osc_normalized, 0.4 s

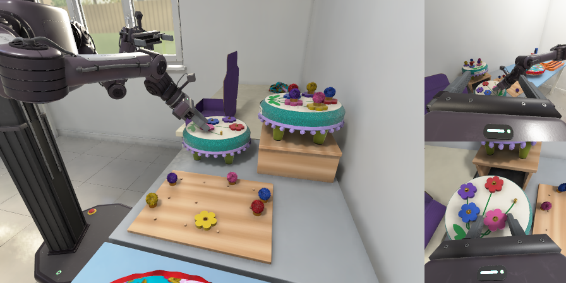R 605 -149 134, 69 2 -72, 0 -100 -2, 53. L 446 91 402, 56 -83 -7, -83 -55 -12, 110. Base. Camera 564 -860 414, 8 89 -44, 99 -10 -2

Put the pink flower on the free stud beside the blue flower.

[0.033, -0.004, -0.007, -0.001, -0.014, -0.010, 0.28, -0.004, 0.000, 0.002, 0.000, 0.000, 0.000, -1.00, 0.000, 0.000, 0.000]
